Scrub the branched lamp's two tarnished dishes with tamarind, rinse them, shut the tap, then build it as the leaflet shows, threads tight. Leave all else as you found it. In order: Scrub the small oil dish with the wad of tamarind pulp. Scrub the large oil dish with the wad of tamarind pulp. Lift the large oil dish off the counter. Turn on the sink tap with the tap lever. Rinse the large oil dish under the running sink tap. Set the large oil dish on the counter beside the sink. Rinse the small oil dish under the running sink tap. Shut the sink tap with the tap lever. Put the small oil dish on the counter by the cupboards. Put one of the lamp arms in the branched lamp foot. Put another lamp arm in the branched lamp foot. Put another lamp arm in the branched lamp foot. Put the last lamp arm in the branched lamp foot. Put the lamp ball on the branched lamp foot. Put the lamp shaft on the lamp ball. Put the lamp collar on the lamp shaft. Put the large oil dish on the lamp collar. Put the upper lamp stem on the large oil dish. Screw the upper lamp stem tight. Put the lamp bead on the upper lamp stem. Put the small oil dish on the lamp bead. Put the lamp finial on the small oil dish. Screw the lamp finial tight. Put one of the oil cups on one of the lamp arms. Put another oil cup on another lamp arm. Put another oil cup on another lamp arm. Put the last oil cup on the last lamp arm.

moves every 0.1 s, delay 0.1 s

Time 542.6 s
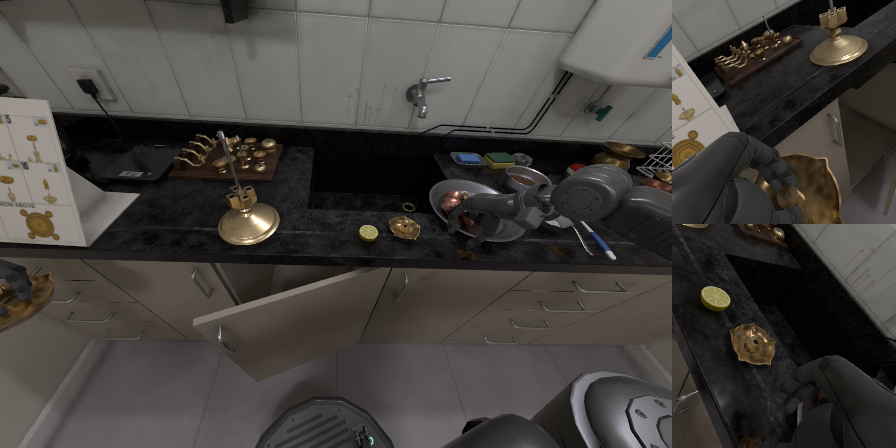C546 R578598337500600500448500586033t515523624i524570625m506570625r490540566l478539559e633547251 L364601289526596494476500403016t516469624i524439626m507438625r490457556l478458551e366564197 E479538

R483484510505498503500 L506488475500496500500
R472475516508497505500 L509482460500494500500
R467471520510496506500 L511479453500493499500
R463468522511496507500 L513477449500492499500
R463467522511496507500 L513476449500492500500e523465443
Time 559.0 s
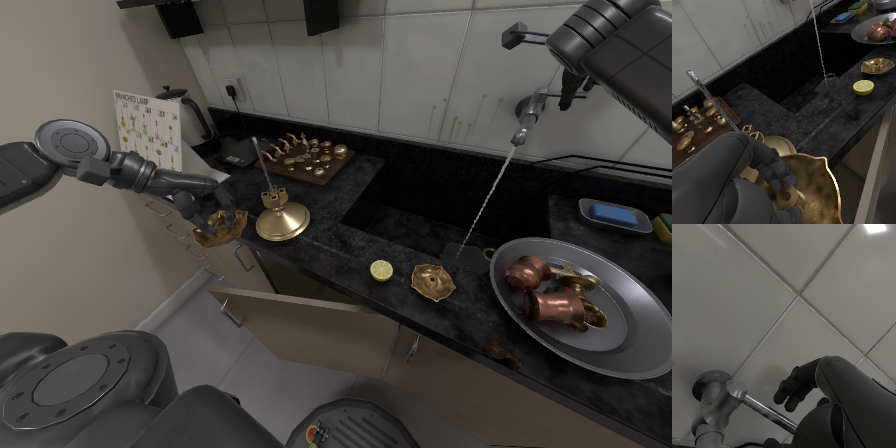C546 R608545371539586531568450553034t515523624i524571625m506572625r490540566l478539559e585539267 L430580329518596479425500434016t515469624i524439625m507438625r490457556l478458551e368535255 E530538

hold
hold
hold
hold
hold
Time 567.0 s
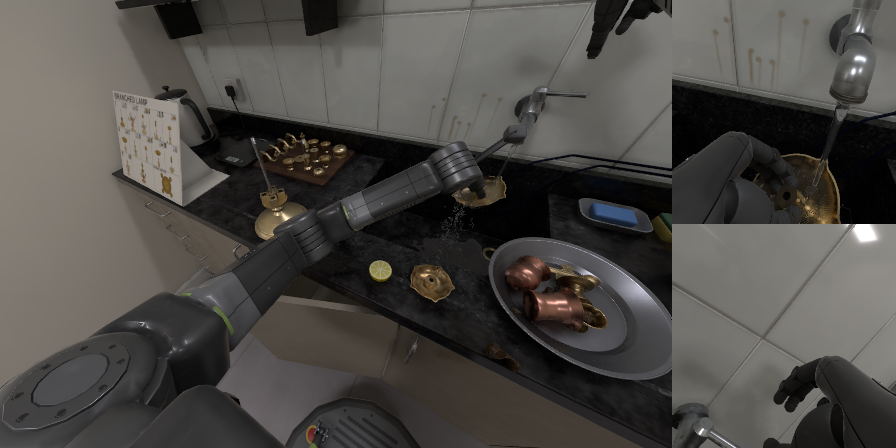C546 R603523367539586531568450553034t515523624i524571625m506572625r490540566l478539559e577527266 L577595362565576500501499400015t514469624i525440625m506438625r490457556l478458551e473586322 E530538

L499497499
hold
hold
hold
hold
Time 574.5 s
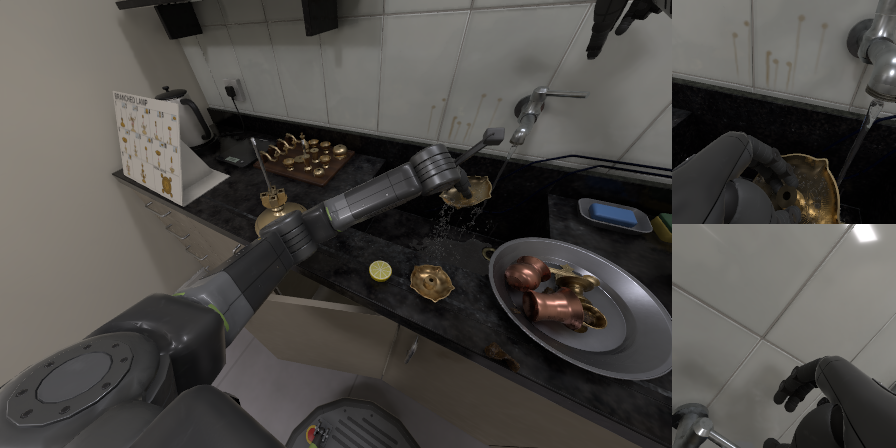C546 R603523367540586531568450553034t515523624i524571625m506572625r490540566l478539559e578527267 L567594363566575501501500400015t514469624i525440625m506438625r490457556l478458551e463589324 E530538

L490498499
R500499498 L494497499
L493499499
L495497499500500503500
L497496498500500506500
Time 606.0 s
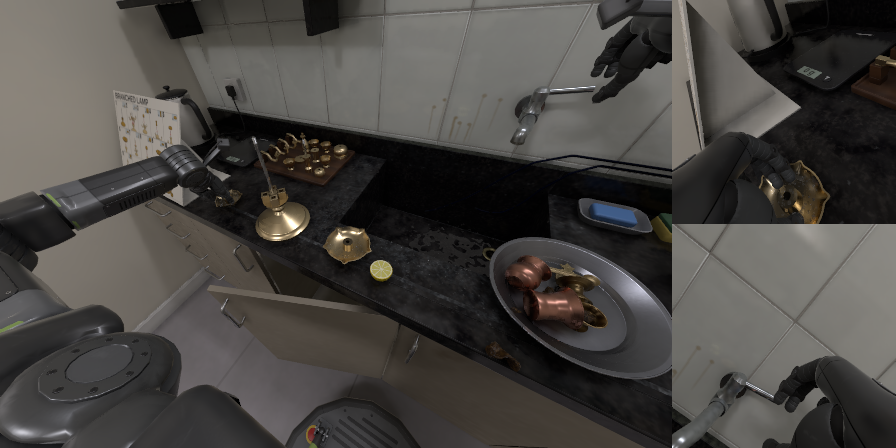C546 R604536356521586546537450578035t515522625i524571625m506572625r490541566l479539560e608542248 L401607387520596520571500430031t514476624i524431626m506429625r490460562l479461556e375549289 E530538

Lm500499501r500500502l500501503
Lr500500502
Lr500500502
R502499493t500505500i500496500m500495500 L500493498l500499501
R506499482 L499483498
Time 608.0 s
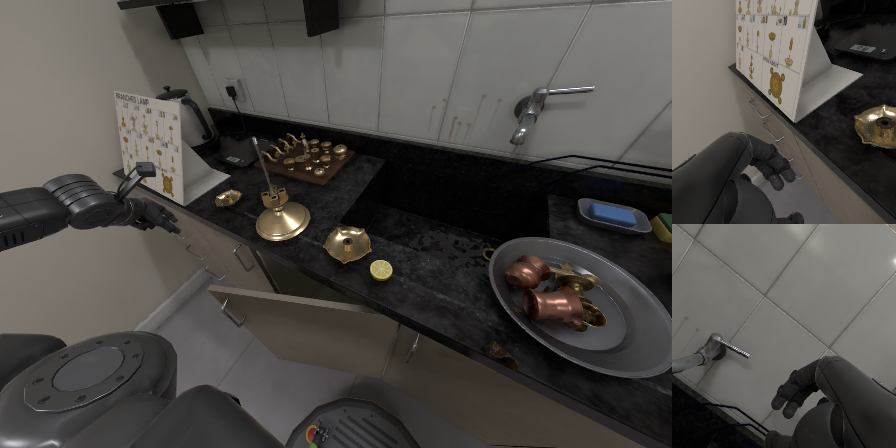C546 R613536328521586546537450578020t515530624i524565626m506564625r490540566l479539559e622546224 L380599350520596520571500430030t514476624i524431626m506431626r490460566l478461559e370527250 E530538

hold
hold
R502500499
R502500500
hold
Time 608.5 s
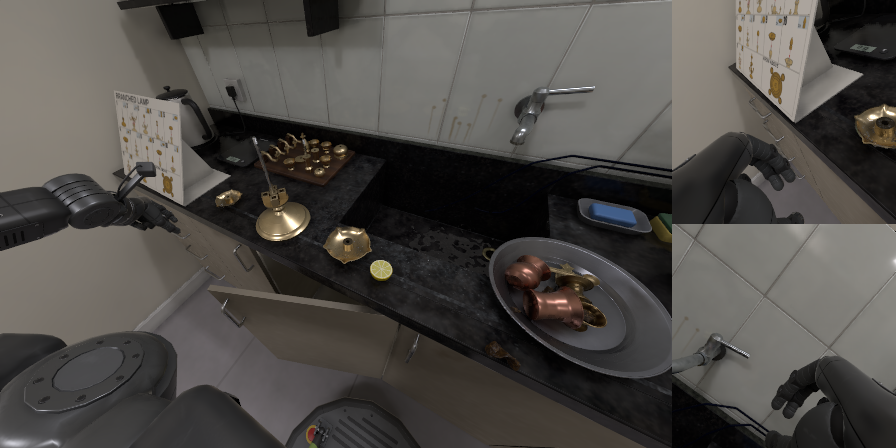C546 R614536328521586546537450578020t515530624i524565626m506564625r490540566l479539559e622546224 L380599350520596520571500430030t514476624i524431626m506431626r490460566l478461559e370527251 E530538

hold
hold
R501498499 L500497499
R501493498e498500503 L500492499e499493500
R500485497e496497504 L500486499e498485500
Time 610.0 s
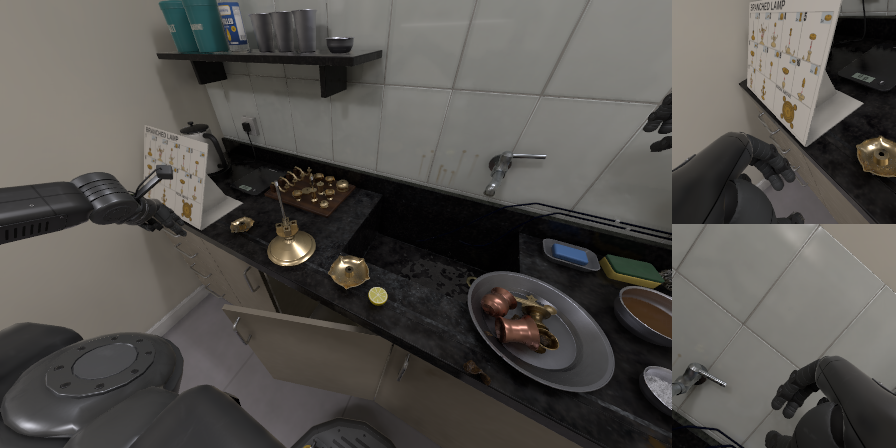C541 R620537338522586546537449578020t515530624i524565626m506564625r490540566l479539559e622556238 L387601362520596521571500430030t514476624i524431626m506431626r490460566l478461559e373529263 E530538

R501478500e495481501 L501477500e497478502
R501478500e495481501 L501477500e497478502
R502479500e495481501 L501476500e498477502
R502478500e495481502 L501476500e498477502
R502478500e495481503 L501476499499500500500e498477502
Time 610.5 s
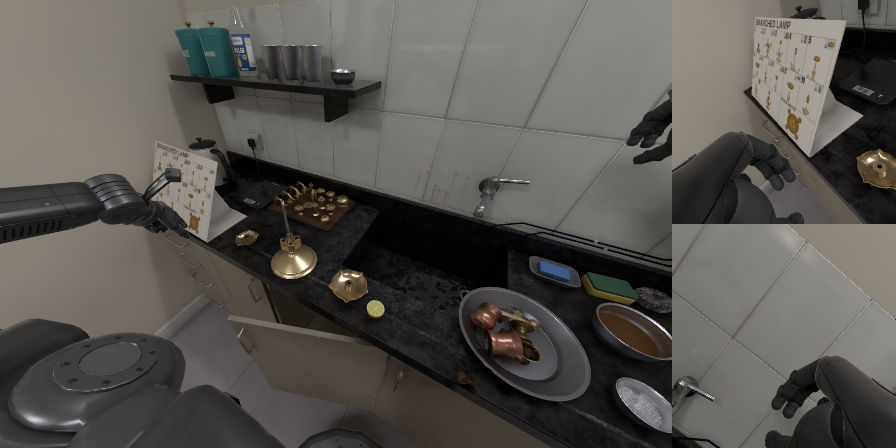C539 R623539342522586546537449578020t515530624i524565626m506564625r490540566l479539559e621559242 L389602366520596520571500430030t514476624i524431626m506431626r490460566l478461559e374530267 E530538

R501476500500500501500e494480504 L502475499e499475502
R502477500e495481503 L502476500e499475502
R502477500e495481504 L501475500e500474502
R502478500e495483505 L501476500e500475502
R501481500e495485504 L501479500e500475502
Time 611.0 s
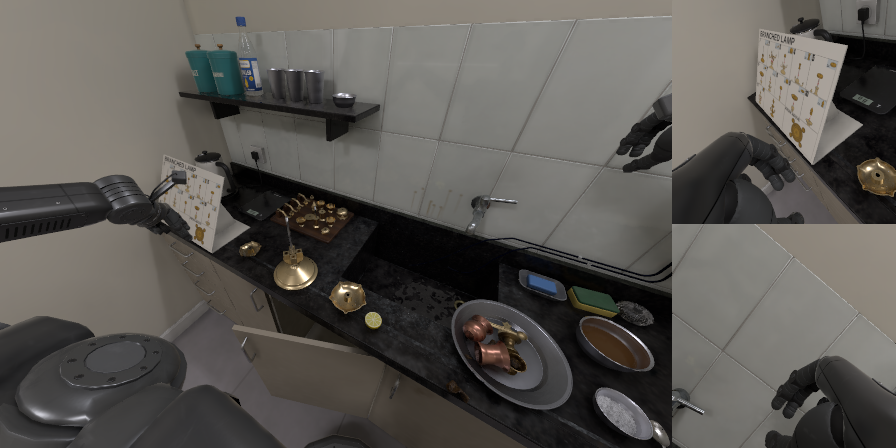C538 R624540345521586546537450578020t515530624i524565626m506564625r490540566l479539559e620562246 L391603368520596520571500429030t514476624i524431626m506431626r490460566l478461559e375530270 E530538

R501487500e496490504 L501486500e500480504
R501493500e496497504 L501491499e501487503
Re497502504 L501496499
L501498499
hold
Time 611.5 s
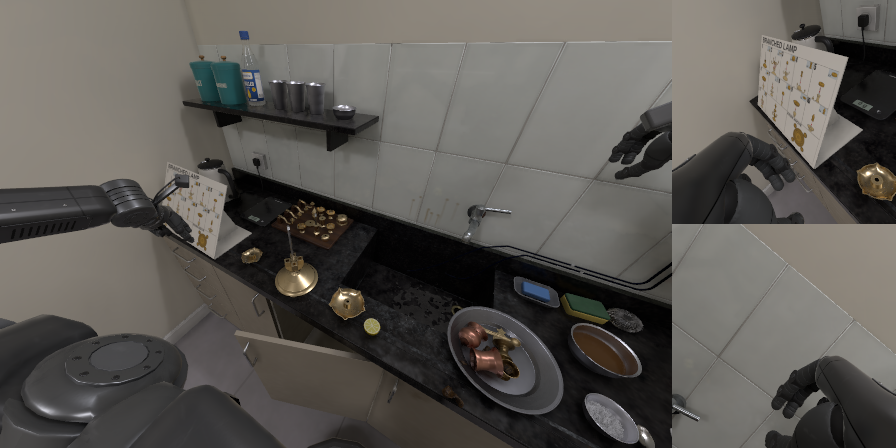C538 R625542346521586545537450578020t515530624i524565626m506564625r490540566l479539559e619566247 L391605369520596519571500429030t514476624i524431626m506431626r490460566l478461559e376530272 E530538

hold
hold
B500501501
B498508507
B495519517
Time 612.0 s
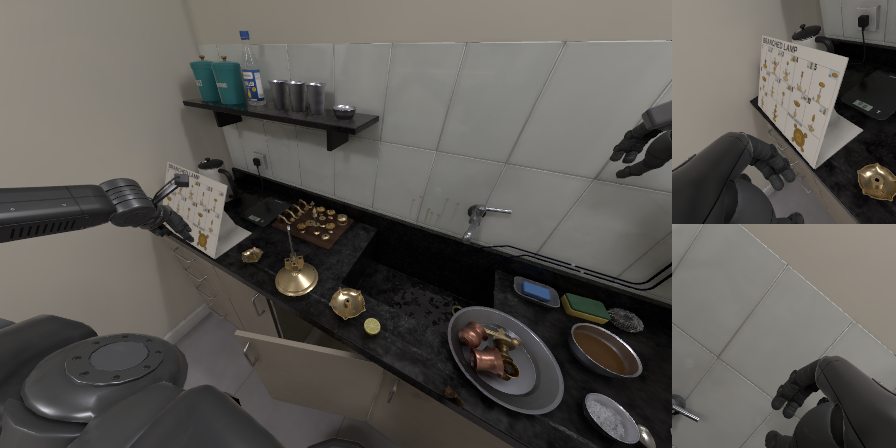C538 R624542346521586546538450578020t515530624i524565626m506564625r490540566l479539559e618566248 L391605369520596520571500429030t514476624i524431626m506431626r490460566l478461559e375530272 E530538

B491532529
B487543539
B484551546
B483554549
B484553548
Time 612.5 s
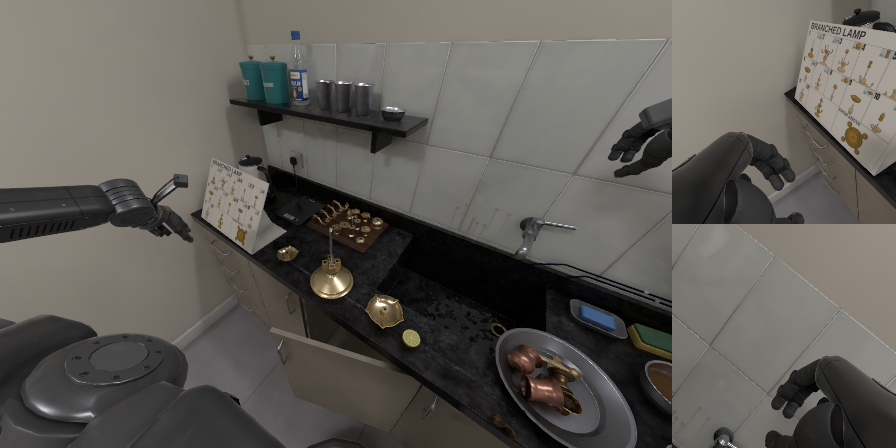C538 R624542346521586546537450578020t515530624i524565626m506564625r490540566l479539559e619565247 L391605369520596519571499430030t514476624i524431626m506431626r490460566l478461559e376530271 E530538

B485549544
B488541538
B491530529
L504497498500500501500 B495518517
B498509508
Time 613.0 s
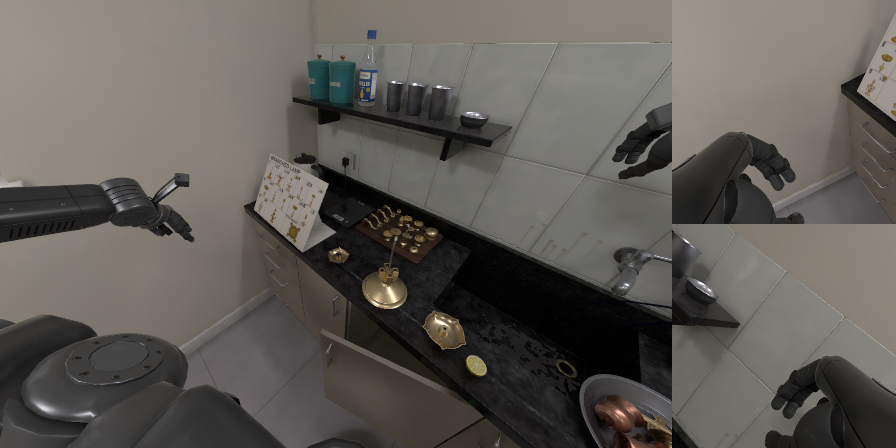C538 R626541345522586546537450578020t515530624i524565626m506564625r490540566l479539559e621566246 L393605368520596520571500429030t514476624i524431626m506431626r490460566l478461559e378530271 E530538

B501511510
B504522520
B506535532
B506546542
B506552547
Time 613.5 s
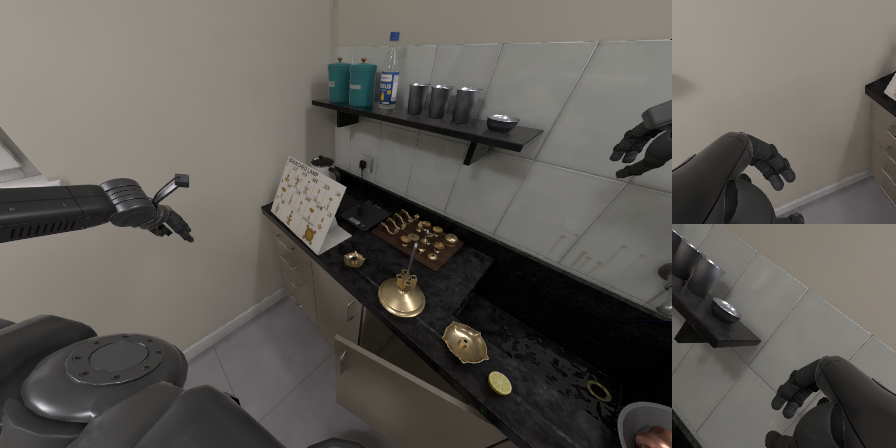C538 R624542346521586546538450578020t515530624i524565626m506564625r490540566l479539559e616565249 L390604369519596520571500430030t514476624i524431626m506431626r490460566l478461559e373530273 E530538

B506556550
B506552547
B506546542
B505536533
B503525523
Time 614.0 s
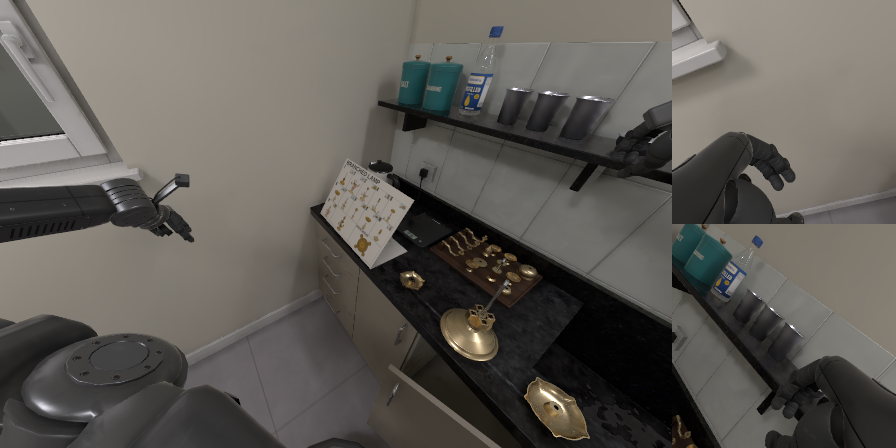C538 R625542345522586545537450578020t515530624i524565626m506564625r490540566l479539559e621566246 L392605368520596519571500429030t514476624i524431626m506431626r490460566l478461559e377530270 E530538

B502512512
B504508509
B510517518
B517531533
B523543545
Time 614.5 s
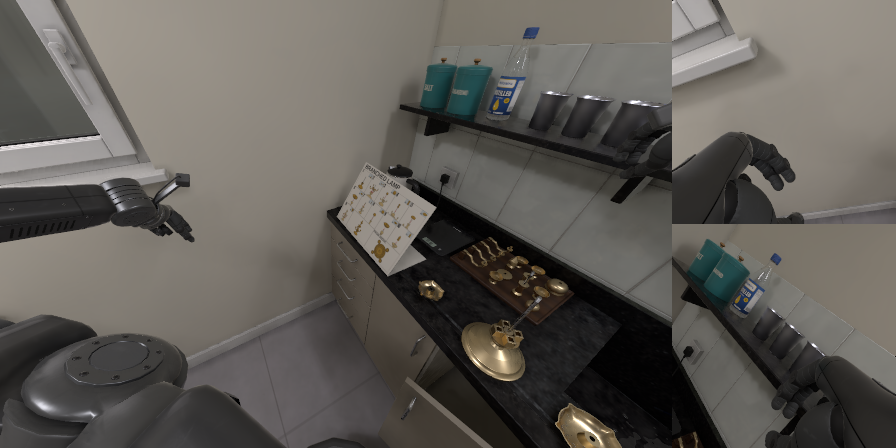C537 R624542346521586547538449577020t515530624i524565626m506564625r490540566l479539559e616566251 L390603370519596520571501429030t514476624i524431626m506431626r490460566l478461559e373530275 E530538

B527550553
B528553555
B526549552
B522542544
B516530533
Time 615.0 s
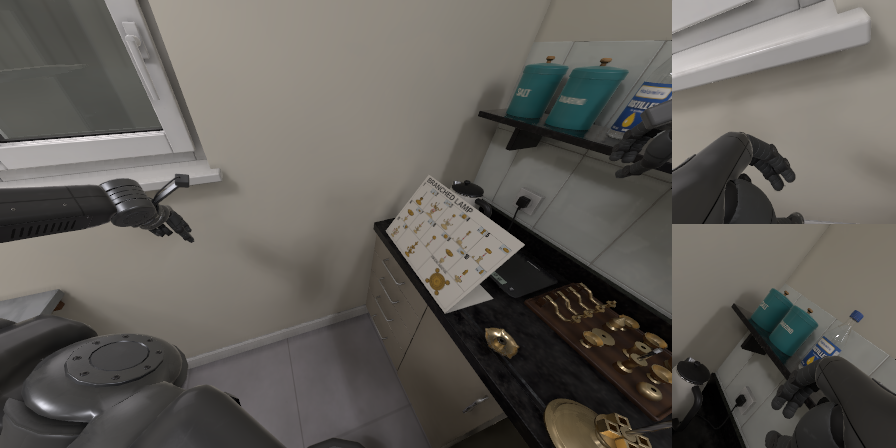C538 R625542345522587545537450578020t515530624i524565626m506564625r490540566l479539559e620565245 L392606368520596519571499429030t514476624i524431626m506431626r490460566l478461559e377530269 E530538

B509516518
B506507510
B513509515
L501499500 B525518529
B537528542
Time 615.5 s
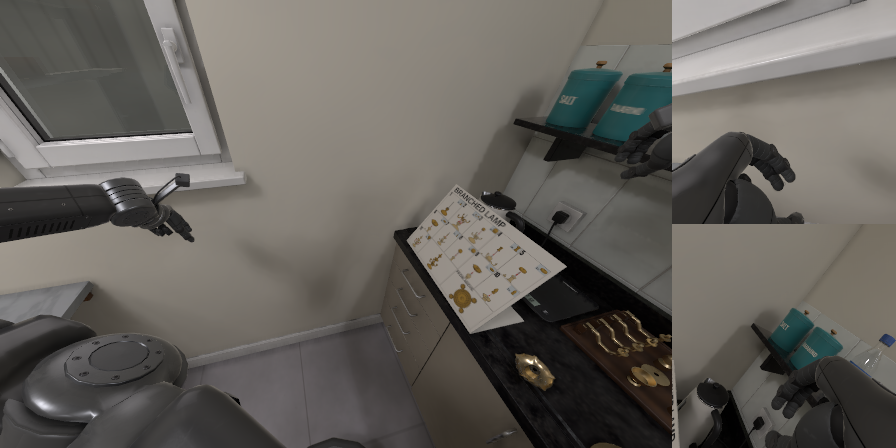C537 R625541346521586547538449577020t515530624i524565626m506564625r490540566l479539559e618566251 L391603370519596521571501429030t514476624i524431626m506431626r490460566l478461559e375530275 E530538

B544535552
B547537555
B545535553
B540531546
B529522535
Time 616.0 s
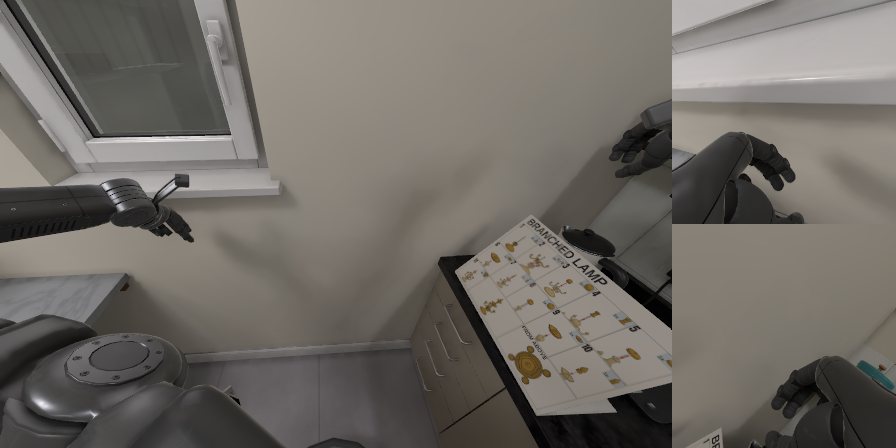C538 R624542345521587545537450578020t515530624i524565626m506564625r490540566l479539559e619565245 L391606368520596519571499429030t514476624i524431626m506431626r490460566l478461559e376530269 E530538

B517513521
hold
hold
hold
R500500501
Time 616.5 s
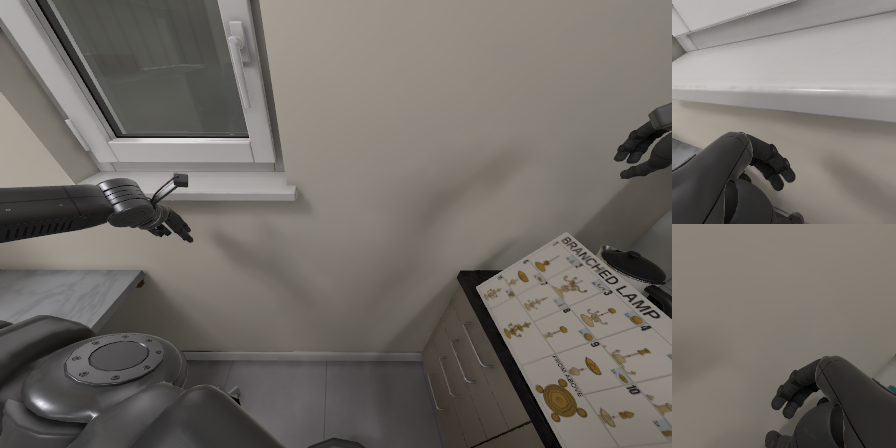C538 R625541345521586546538449578020t515530624i524565626m506564625r490540566l479539559e619566248 L391604368519596520571500429030t514476624i524431626m506431626r490460566l478461559e376530272 E530538

hold
hold
hold
hold
hold
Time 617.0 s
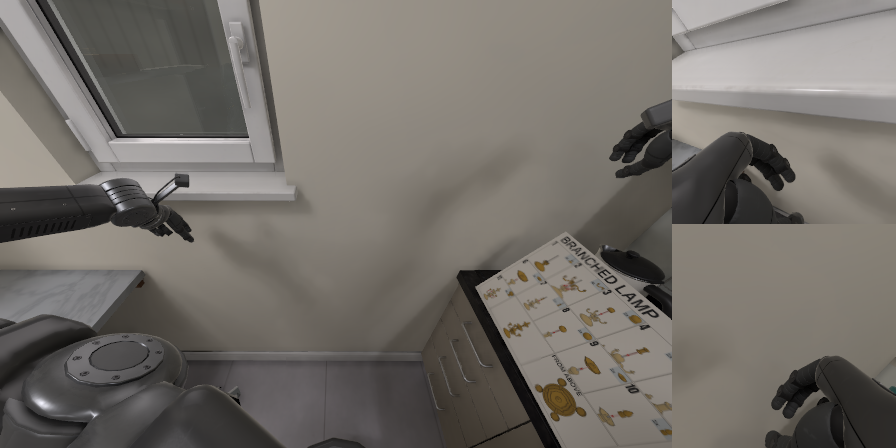C538 R625542345521586546537450578020t515530624i524565626m506564625r490540566l479539559e619565247 L391605369520596519571500429030t514476624i524431626m506431626r490460566l478461559e376530271 E530538

hold
hold
E494500
E478500
E453500
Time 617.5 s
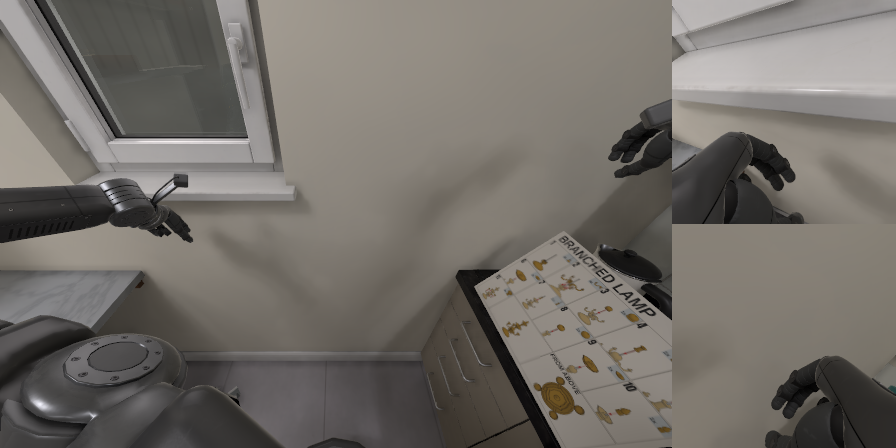C538 R622542348520586546536450579020t515530624i524565626m506564625r490540566l479539559e618566250 L388605366519596520572500431030t514476624i524431626m506431626r490460566l478461559e375530269 E529538

E423500
E393500
E368500
E347500
E333500
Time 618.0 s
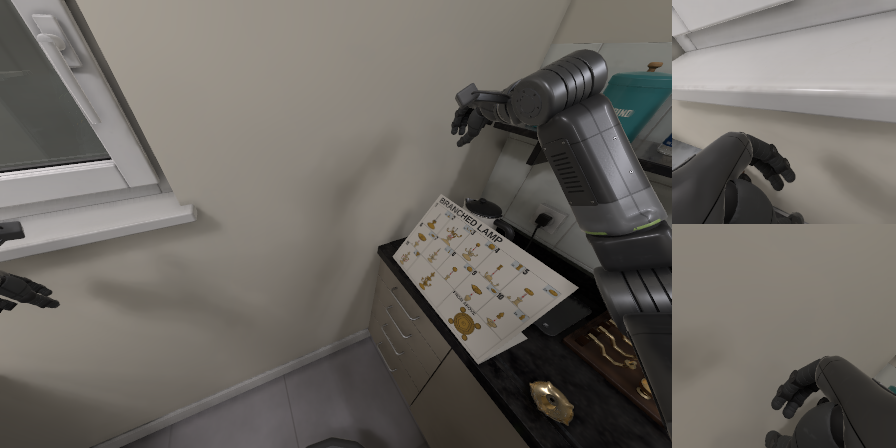C538 R543542395494586550490450586020t515530624i524565626m506564625r490540566l479539559e590566309 L333605291506596527597500478030t514476624i524431626m506431626r490460566l478461559e371530200 E498538

E325500
E324500
E331500
E345500
E365500
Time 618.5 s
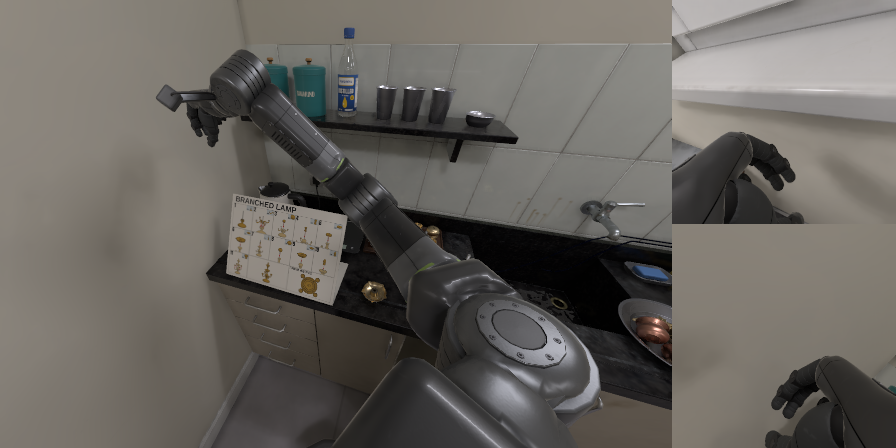C538 R397542368457586527427450547020t515530624i524565626m506564625r490540566l479539559e494566351 L345605140483596522579500562030t514476624i524431626m506431626r490460566l478461559e440530113 E447538

E391500
E421500
E453500
hold
hold
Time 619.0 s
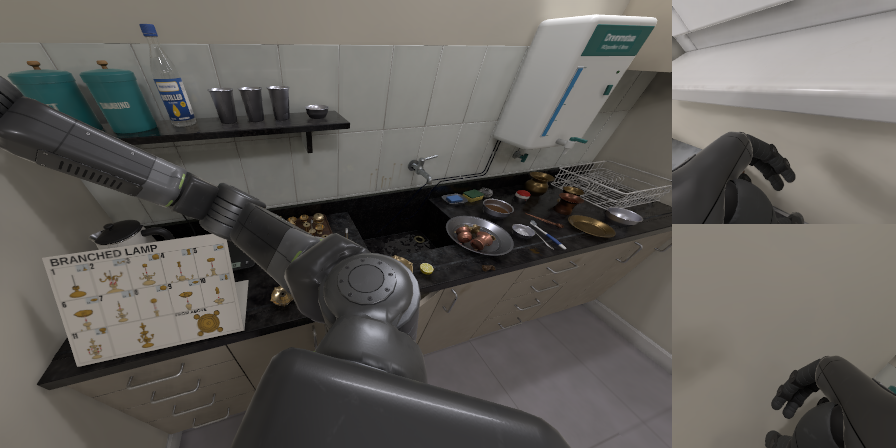C538 R349542316450586507415450514020t515530624i524565626m506564625r490540566l479539559e445566339 L394605086476596513547500588030t514476624i524431626m506431626r490460566l478461559e491530099 E423538

hold
hold
hold
hold
R510505510500502499500
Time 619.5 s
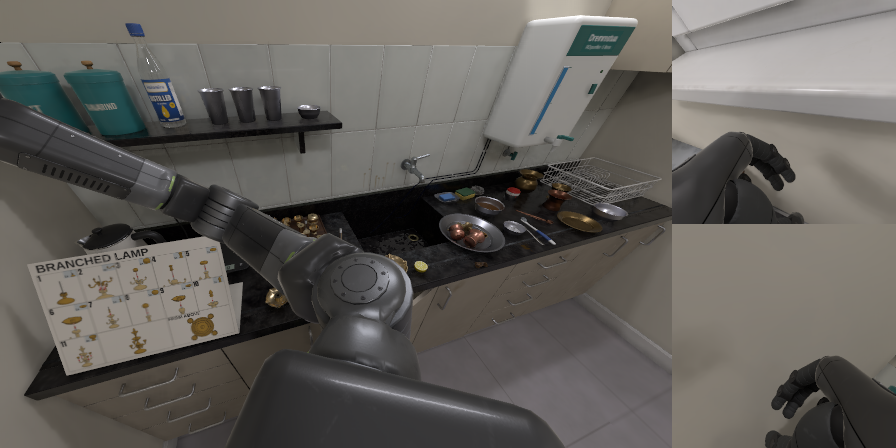C538 R349542315450586507415450513020t515530624i524565626m506564625r490540566l479539559e444566338 L395605085476596513547500589030t514476624i524431626m506431626r490460566l478461559e493530099 E423538

R521512519500504498500
R533519531500506498500
R539523536499506497500
R542524539499507497500
R541525537499507496500
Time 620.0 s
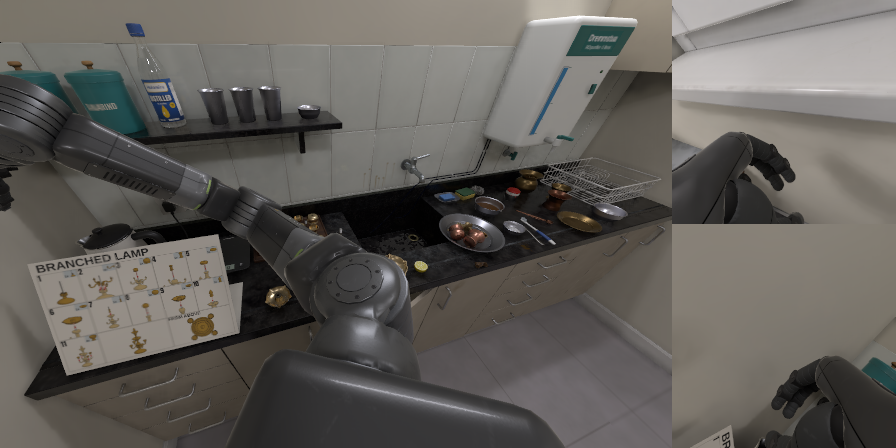C538 R363551328454588511414452521020t515530624i524565626m506564625r490540566l479539559e457573349 L395605085476596513547500589030t514476624i524431626m506431626r490460566l478461559e492530099 E423538

R541525537499508496500
R541525537499508496500
R541525538499508497500e553504523
R541525538499507496500
R540525539498508496500
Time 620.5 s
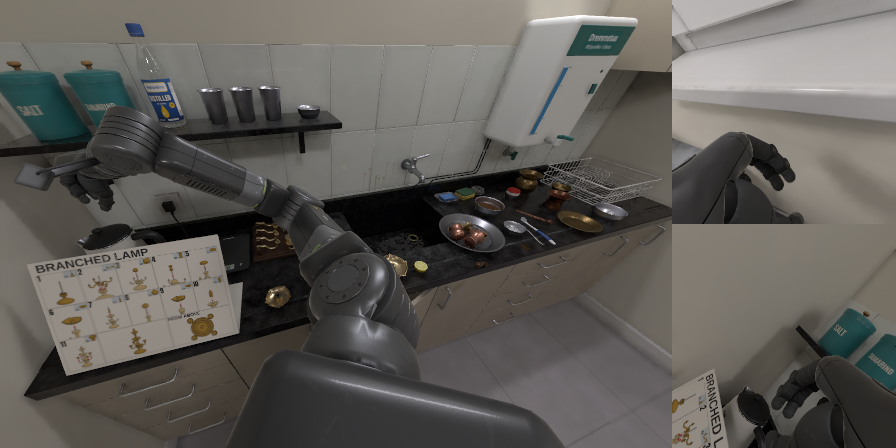C538 R383563346460590515416457532020t515530624i524565626m506564625r490540566l479539559e480576360 L395605085476596513547500589030t514476624i524431626m506431626r490460566l478461559e492530099 E423538

R540526539498508497500
R538528539497509497500
R537529540495510497500
R535529540493512498500
R534530540492513499500
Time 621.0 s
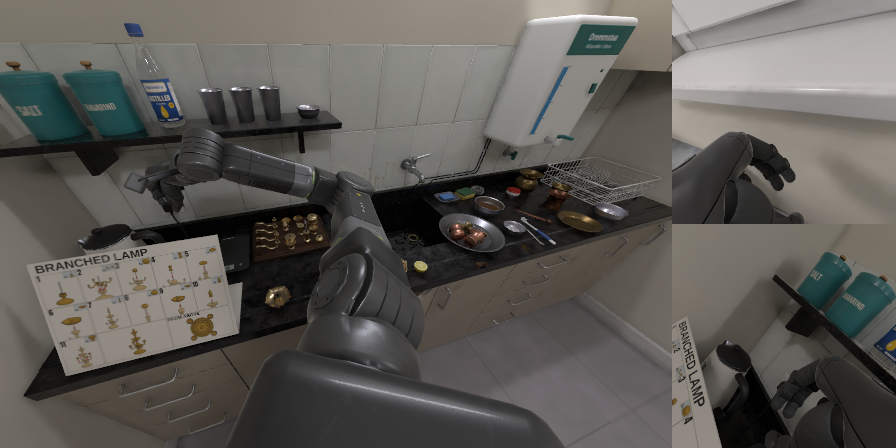C538 R402577366467593515420464548020t515530624i524565626m506564625r490540566l479539559e510566366 L395605085475596513547500589030t514476624i524431626m506431626r490460566l478461559e492530099 E423538

R533531540492513500500e548425491
R532532541491514501500
R530534541489515502500
R527537541488515502500
R523542539488515502500
